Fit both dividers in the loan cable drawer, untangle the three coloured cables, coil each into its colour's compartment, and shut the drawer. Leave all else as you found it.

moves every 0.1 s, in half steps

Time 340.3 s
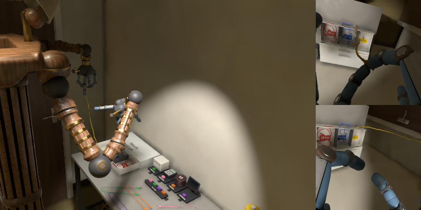C523 R447685642458569559504436577025t500478663i644500660m500522663r354500657e440700526 L380672726500600500400500492001t500512664i615500677m500491661r385500677e289609775

hold
hold
hold
hold
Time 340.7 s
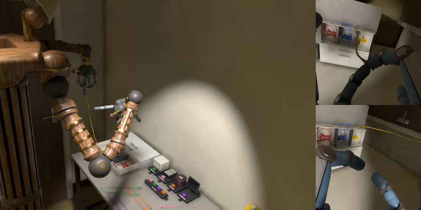C523 R447685642458569559504436577025t500478663i644500660m500522663r354500657e440700526 L380672726500600500400500492001t500512664i615500677m500491661r385500677e289609775

hold
hold
hold
L496498501500504500500
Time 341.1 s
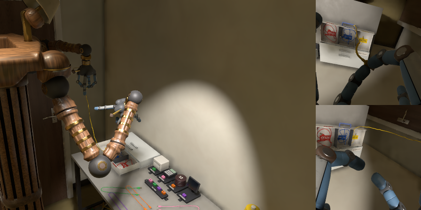C523 R447685642458569559504436577025t500478663i644500660m500522663r354500657e440700526 L380672726500600500400500492001t500512664i615500677m500491661r385500677e289609775

L495498504500510500500
L495500507500514500500
L493500511500516500500
L491498515500520497500
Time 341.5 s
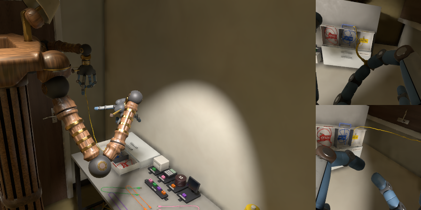C523 R447685642458569559504436577025t500478663i644500660m500522663r354500657e440701526 L380672728500600500400500502001t500512664i615500677m500491661r385500677e287610775

L490498516501524494500
L488500517502530496500
L486500521503534495500
L490500523503534495500
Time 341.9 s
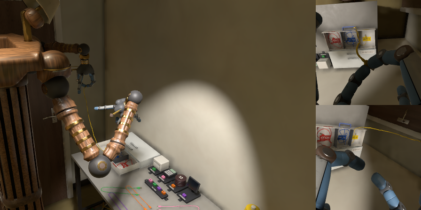C523 R447685642458569559504436577025t500478663i644500660m500522663r354500657e440701526 L377672733504600500403503525001t500512664i615500677m500491661r385500677e280614773

L492500525503534495500e474510493
L493500526505534493500
L493502526507534492500
L492502525505534491500
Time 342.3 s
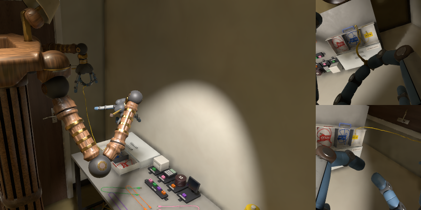C523 R447685642458569559504436577025t500478663i644500660m500522663r354500657e440701526 L376672739509600502414507550001t500512664i615500677m500491661r385500677e272617771

L493502526505534491500
L496502527508534491500
L496502527508534491500
L497502528510534490500e468518485
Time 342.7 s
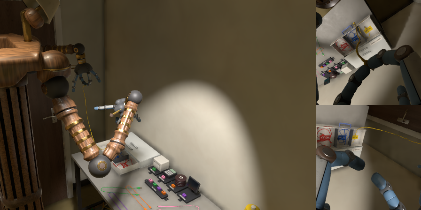C523 R447685642458569559504436577025t500478663i644500660m500522663r354500657e440700526 L375673746516599503431509572001t500512664i615500677m500491661r385500677e264623768

L500502528512534486500e462520482
L500504528513534484500
L500504528515532483500
L502502529515532480500
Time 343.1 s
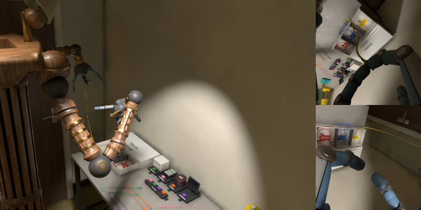C523 R447685642458569559504436577025t500478663i644500660m500522663r354500657e440701526 L376674753529596506453508588001t500512664i615500677m500491661r385500677e255629762

L504504530515532483500
L507504531515532490500
L511504533516532495500
L515506532514532499500
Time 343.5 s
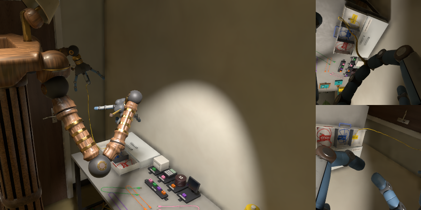C523 R447685642458569559504436577025t500478663i644500660m500522663r354500657e440701526 L378675761539592508478500598001t500512664i615500677m500491661r385500677e250635758

L517506530514530502500e512492508
L518506529515530503500e518484513
L518508529515532503500
L521510529515532503500
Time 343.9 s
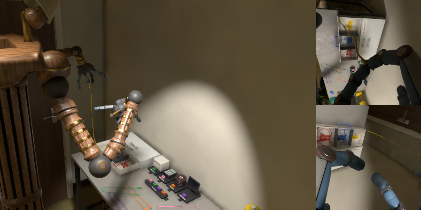C523 R447685642458569559504436577025t500478663i644500660m500522663r354500657e440701526 L382678768538592508503490599001t500512664i615500677m500491661r385500677e253633761

L522510528514532502500
L525512528512532503500
L527516527514530504500
L531518526515530503500
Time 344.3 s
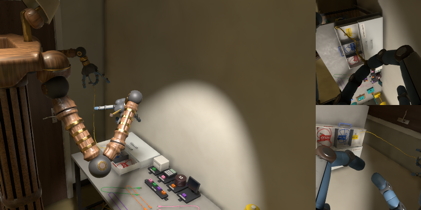C523 R447685642458569559504436577025t500478663i644500660m500522663r354500657e440701526 L388681776538592508528481594001t500512664i615500677m500491661r385500677e259632764

L534518524515532503500
L537518521512532503500e541492519
L540520522512530503500
L546522519515532503500
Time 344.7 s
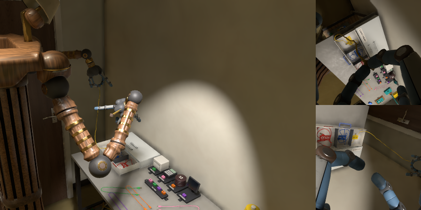C523 R447685642458569559504436577025t500478663i644500660m500522663r354500657e440701526 L397686782537593508551473582001t500512664i615500677m500491661r385500677e267631768

L547522517512530503500
L529512510508516501500
L508502501504504499500
L496496495
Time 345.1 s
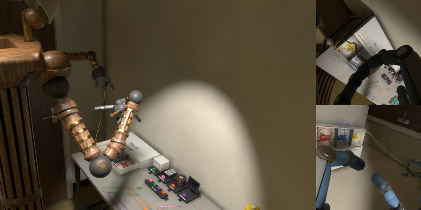C523 R447685642458569559504436577025t500478663i644500660m500522663r354500657e440701526 L404689785536593508563469571001t500512664i615500677m500491661r385500677e274632770

hold
hold
hold
L503500498
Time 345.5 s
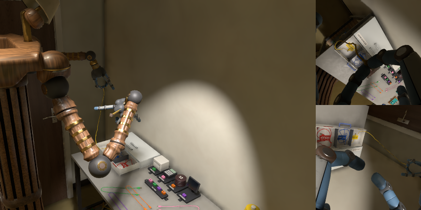C523 R447685642458569559504436577025t500478663i644500660m500522663r354500657e440701526 L403689785537593508562469572001t500512664i615500677m500491661r385500677e273632770

hold
L502498496
hold
hold
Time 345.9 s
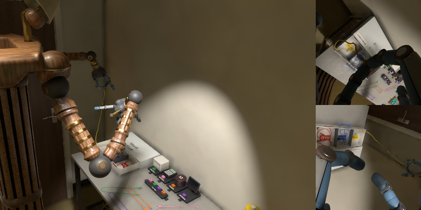C523 R447685642458569559504436577025t500478663i644500660m500522663r354500657e440701526 L404689785537593508562469572001t500512664i615500677m500491661r385500677e274632770

hold
hold
L527510502504514502500
L556522506509528505500
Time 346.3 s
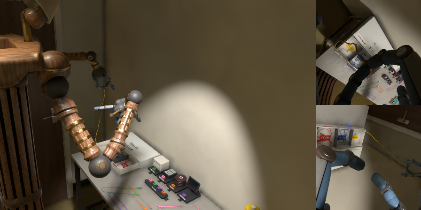C523 R447685642458569559504436577025t500478663i644500660m500522663r354500657e440701526 L406690785537593508566468568001t500512664i615500677m500491661r385500677e276632771

L569526504511530504500e576494519
L570524498512526503500
L568520489511524501500
L567518482510524503500
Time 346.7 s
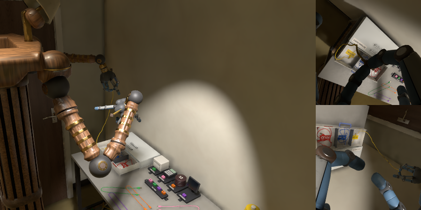C523 R447685642458569559504436577025t500478663i644500660m500522663r354500657e440701526 L422696786535593507580466550001t500512664i615500677m500491661r385500677e292631775

L565518476510522503500
L563518470508520501500
L560518463508520501500
L558518457508520501500e568498499
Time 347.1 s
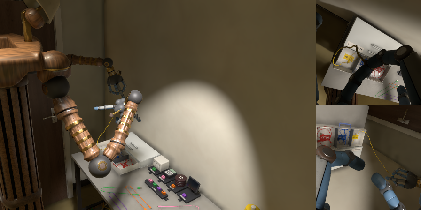C523 R447685642458569559504436577025t500478663i644500660m500522663r354500657e440701526 L436701780534594507588466534001t500512664i615500677m500491661r385500677e308633775

L555520451507520502500
L552518446507518502500
L544518439507516502500
L536518436507516502500
